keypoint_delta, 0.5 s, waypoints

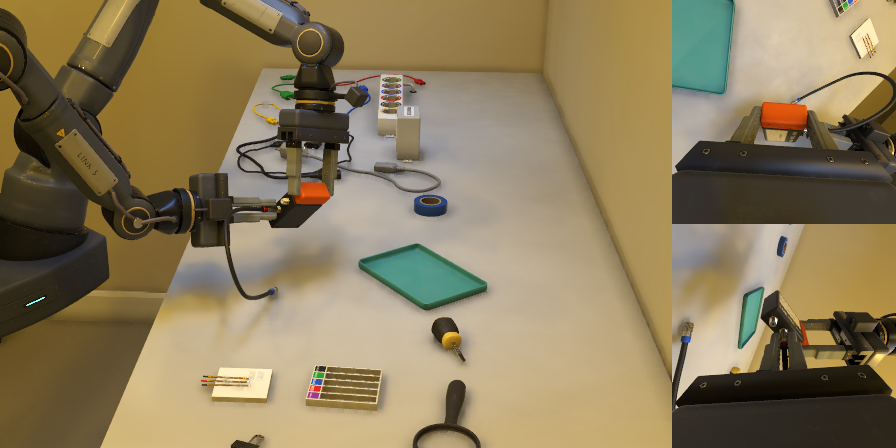R -107 673 1579, 89 16 43, -4 -90 42, 10. L -38 645 1599, -5 93 -35, -73 -27 -62, 59. Camera 809, 0 40 91, 100 0 0

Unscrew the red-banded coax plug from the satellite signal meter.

R499500500500511495500490503 L500500500511504507497496495
